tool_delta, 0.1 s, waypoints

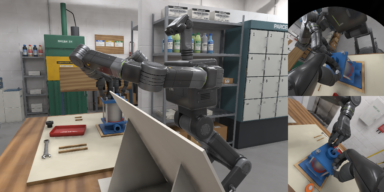R -124 158 1039, -9 99 -7, -83 -11 -55, 6, tips 8 35 124, 24 57 126, 6 56 125, -10 41 58, -22 41 52. L -175 156 926, 5 99 10, -51 11 -85, 8, tips 16 -35 124, 24 -58 126, 7 -59 126, -10 -41 58, -21 -39 53. Base. Camera 343, 0 16 99, 100 -1 0

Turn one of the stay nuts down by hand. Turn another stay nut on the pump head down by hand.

R502499500501502480506t503496500i500502500m500504500r500500500l500500500 L500501500499498479504t500502500i499497500m500498500r500500500l500500500 B500500500
